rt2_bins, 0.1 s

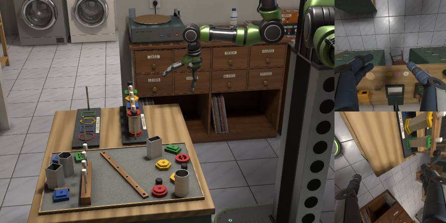R 385 -302 970, 50 -13 -86, 83 -22 51, 126, tips 0 -75 146, 12 74 147, -12 74 147. L 208 898 1229, 0 0 -100, -98 19 0, 73, tips 0 46 146, 12 -45 147, -12 -45 147. Base. Camera 739 1519 1717, -14 -89 -44, -99 17 -1

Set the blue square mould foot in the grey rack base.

0 128 128 128 128 128 128 0 128 128 128 128 128 128 128 128 128 128 128 128 128 128 128 105 128 128 128 128 128 128 128 128 128 128 130 117
